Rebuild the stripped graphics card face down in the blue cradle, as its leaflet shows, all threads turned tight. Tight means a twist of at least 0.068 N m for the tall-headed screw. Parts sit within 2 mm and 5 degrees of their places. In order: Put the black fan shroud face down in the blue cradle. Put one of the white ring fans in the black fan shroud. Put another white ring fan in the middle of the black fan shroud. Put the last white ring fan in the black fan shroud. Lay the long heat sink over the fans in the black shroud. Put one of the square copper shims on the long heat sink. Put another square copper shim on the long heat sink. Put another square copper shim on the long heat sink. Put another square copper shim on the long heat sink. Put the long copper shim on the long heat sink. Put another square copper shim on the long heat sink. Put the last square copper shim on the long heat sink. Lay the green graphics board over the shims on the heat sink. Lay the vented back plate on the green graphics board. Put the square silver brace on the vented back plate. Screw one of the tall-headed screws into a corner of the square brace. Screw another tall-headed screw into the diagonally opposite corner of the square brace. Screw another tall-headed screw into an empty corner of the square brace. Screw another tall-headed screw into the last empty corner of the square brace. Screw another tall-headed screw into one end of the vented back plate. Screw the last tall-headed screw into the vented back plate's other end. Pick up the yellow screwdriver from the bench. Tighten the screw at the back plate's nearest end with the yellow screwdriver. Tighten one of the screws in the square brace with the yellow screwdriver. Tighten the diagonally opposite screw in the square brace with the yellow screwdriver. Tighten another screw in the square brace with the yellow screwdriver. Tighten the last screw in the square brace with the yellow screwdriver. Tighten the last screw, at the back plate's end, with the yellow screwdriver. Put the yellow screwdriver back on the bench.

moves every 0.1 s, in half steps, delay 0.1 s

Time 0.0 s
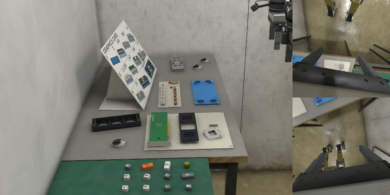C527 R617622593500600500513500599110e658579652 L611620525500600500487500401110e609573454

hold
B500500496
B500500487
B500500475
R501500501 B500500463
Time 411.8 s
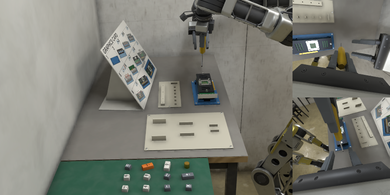C527 R552642645498571429400500503044e625602695 L552632630501596528524473593022e549563545

L499490490483438488500e515470524
L499490490482438490500
L500490492482438492500
L500488492483438494500
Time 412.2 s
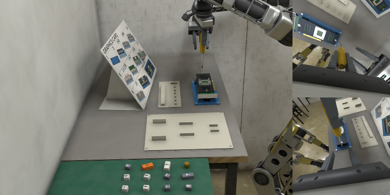C527 R553642645498571429400500503044e625602695 L552630628500599515476486596022e552557550

L500490492485442495500
L500496492486448497500
L499506493490462498500
L500516497494482500500
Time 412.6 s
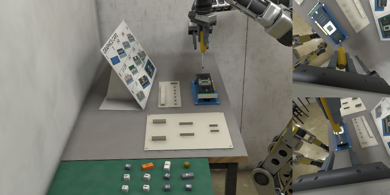C527 R553642645498571429400500503044e625602695 L552628626500600503437498578022e555552556

L501518499499494501500
L500510500
hold
hold
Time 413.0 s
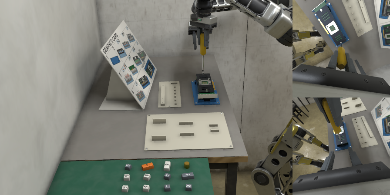C527 R552642645498571429400500503044e625602695 L552631626500600500430499572022e555552557

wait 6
L500500497
L502500496
L500502497
L500506500
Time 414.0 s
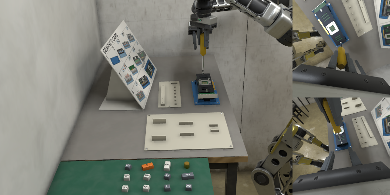C527 R552642645498571429400500503044e625602695 L552631625500600500431499572022e555552557

L500510500
L501508499
L500506500
L500506500
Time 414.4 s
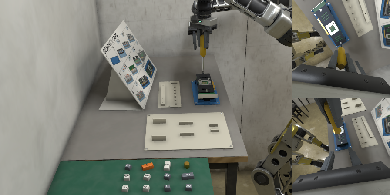C527 R552642645498571429400500503044e625602695 L552632625499600501431499572022e554553557

hold
hold
L500502500499540499500
L500502500499582499500
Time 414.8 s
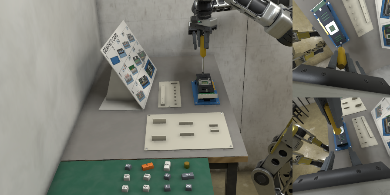C527 R553642645497571429400500503044e625602695 L552633625499600501431499572022e554553557

L500502500497598500500e487520495
L500502500499600501500
L500502500499600501500
L500502500499600501500
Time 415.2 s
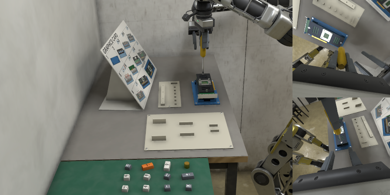C527 R553642645498571429400500503044e625603695 L552633626500600500481500598022e551557556

L500502500500600500500e490518498
L500502500499596501500
L500502500499574501500
L500502500500550500500
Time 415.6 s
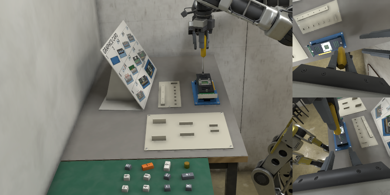C527 R553641645497571429400500503044e625602695 L552633626500600500552500585022e549561556

L500502500500536500500
L500502500499534501500
L500502500499534501500
L500502500500534500500
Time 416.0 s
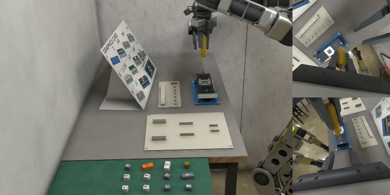C527 R553642645497571429400500503044e625602695 L552633626499600500582501558022e548563555

L500502500500534500500
L500502500500534500500
L500502500500534500500
L500502500500534500500e501498501
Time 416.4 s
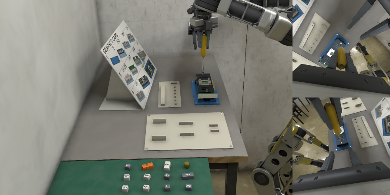C527 R553642645497571429400500503044e625602695 L552633626499600500593501536022e548565555

L500502500499534501500
L500502500499534501500
L500502500500534500500
L500502500500534500500
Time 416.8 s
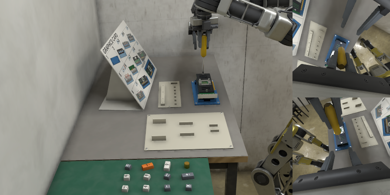C527 R553642645497571429400500503044e625603695 L552633626499600500599501512022e548565555

L500502500500536500500
L500502500500536500500
L500502500500534500500
L500502500500534500500
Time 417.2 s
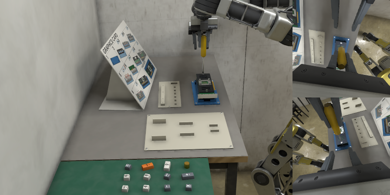C527 R553642645497571429400500503044e625603695 L552633626499600500599501487022e547567555

L500502500500534500500
L500502500500534500500
L500502500500534500500
L500502500500536500500
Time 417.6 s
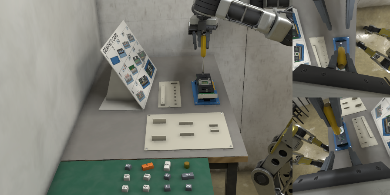C527 R553642645497571429400500503044e625603695 L552633626499600500594501466022e546568554

L500502500500536500500
L500502500500534500500
L501502501499536501500
L501502501499536501500e500498500
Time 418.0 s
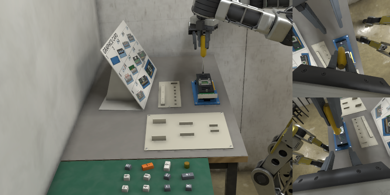C527 R553642645497571429400500503044e625603695 L552633626500600501581501441022e546570554

L500502500500524500500
hold
hold
hold
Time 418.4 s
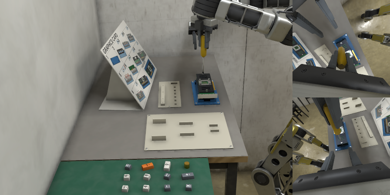C527 R553642645497571429400500503044e625602695 L552633626499600500570501429022e546569554

hold
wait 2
L501502499500548500500
L501502499500588500500
L501502499500580500500
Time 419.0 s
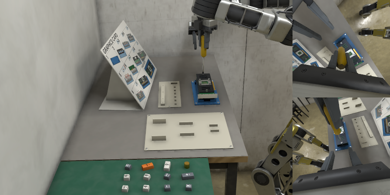C527 R553642645497571429400500503044e625602695 L552633626499600501552501415022e545570554

L500502500500552500500
L500502500500528500500
hold
hold
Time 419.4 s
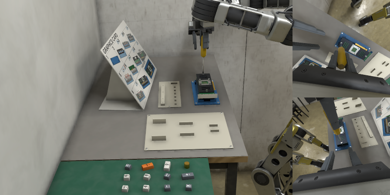C527 R553642645497571429400500503044e625602695 L552633626499600501522501402022e545572554

hold
hold
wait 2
L501502501500488500500e503492500
L500502500500476500500
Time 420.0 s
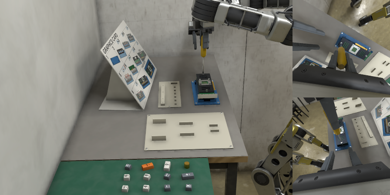C527 R553642645497571429400500503044e625602695 L552633626499600501522501403022e545572554

L500498500500480500500
L500494500
L500490500
L500488500500498500500
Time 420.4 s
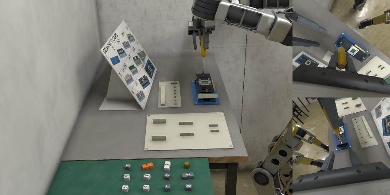C527 R552642645498571429400500503044e625603695 L553632626499600501533501406022e545571554

L501492499500486500500
L502496496500468500500
L502496490500440500500
L502496484501416499500
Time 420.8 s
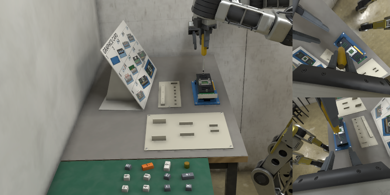C527 R552642645498571429400500503044e625603695 L553631625499600500549501413022e546570553

L503498483501406499500e506482483
L503498483500402500500e509478486
L503496483500398500500e507480487
L503496483500398500500e507482485
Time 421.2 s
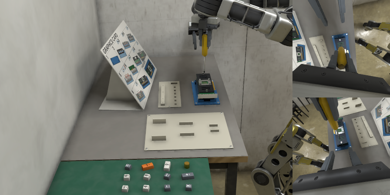C527 R553642645498571429400500503044e625603695 L553630621499600500594501466022e547567550

L503496483500398500500e509482486
R500500500 L503498483500398500500e509484486
L502498484501398499500e509482486
L503500483500398500500
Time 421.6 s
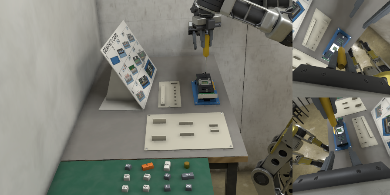C527 R552642645498571429400500503044e625603695 L554630617499600500591501542022e549563547

L503500483500398500500
L503502483500398500500
L503502483500398500500e510482488
L503502483500398500500e513478488
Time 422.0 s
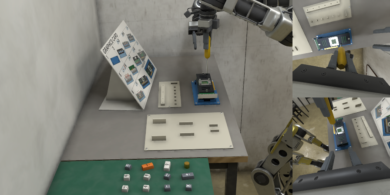C527 R552642645497571429400500503044e625602695 L555630614499600500545501589022e550560544

L503502483501400499500e513480488
L502502484501402499500e512482489
L503502486499412499500e506494489
L503502489499426499500e499506490
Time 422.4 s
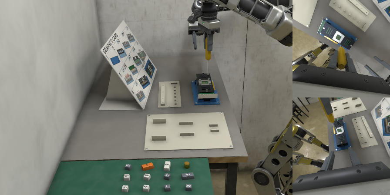C527 R552641645498571429400500503044e625602695 L555631610500600500463500593022e553555541

L500502492500448500500e499506490
L500500494500470500500
L500500497500486500500
hold
